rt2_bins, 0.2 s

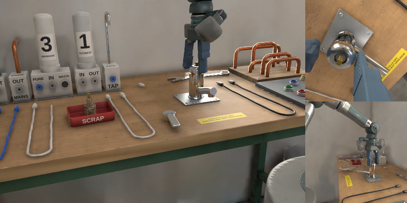R 511 149 111, -6 -3 -100, -92 -39 6, 62. Camera -399 479 360, 92 -16 -35, -19 -98 -3

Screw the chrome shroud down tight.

0 129 127 128 129 128 142 193
